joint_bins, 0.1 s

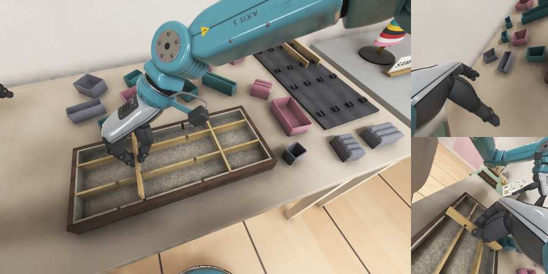R joints 130 -1 -120 92 -14 34 118, 391 140 63, -13 7 -99, -31 94 11, 0, tips 15 38 124, 21 52 126, 4 53 125. L joints 16 70 29 125 72 -92 24, 456 427 125, 0 0 -100, -100 0 0, 96, tips 15 12 123, 21 -106 124, 4 -106 125. Torso joints 172. Base. Head 0 54. Camera 203 0 394, 59 0 -81, 0 -100 0

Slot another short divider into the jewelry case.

127 127 129 125 127 132 125 0 128 128 128 128 128 128 128 128 128 128 128 127 128 128 128 128 255 128 128 128 128 128 128 128 128 128 128 128 128 128 128 128
